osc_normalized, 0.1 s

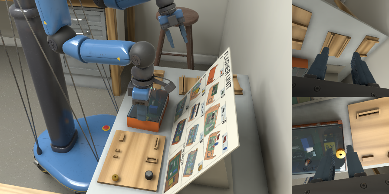R 408 -343 68, 0 0 -100, -1 -100 0, 27. L 489 18 154, 39 -19 -90, 89 32 32, 46. Base. Camera 542 -1037 695, -14 77 -62, 98 18 0

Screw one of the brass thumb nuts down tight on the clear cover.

[0.003, 0.005, -0.002, 0.000, 0.000, 0.325, 0.43, 0.000, 0.000, 0.000, 0.000, 0.000, 0.000, 0.01, 0.000, 0.000, 0.000]
